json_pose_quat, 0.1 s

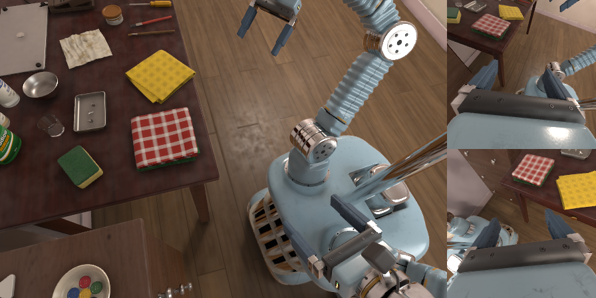R 212 -403 922, 65 42 -63, 54 -84 -1, 94. L 292 38 925, 11 -87 -48, -99 -13 1, 94. Camera 482 69 1384, -16 -41 -90, -94 33 2
{"right": {"position": [0.212, -0.403, 0.922], "rotation": [0.124, -0.867, -0.252, -0.412], "gripper": 0.094}, "left": {"position": [0.292, 0.038, 0.925], "rotation": [0.340, 0.647, -0.564, 0.383], "gripper": 0.094}}

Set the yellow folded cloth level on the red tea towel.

{"right": {"position": [0.236, -0.415, 0.919], "rotation": [0.128, -0.861, -0.256, -0.420]}, "left": {"position": [0.299, -0.002, 0.923], "rotation": [0.342, 0.649, -0.560, 0.387]}}
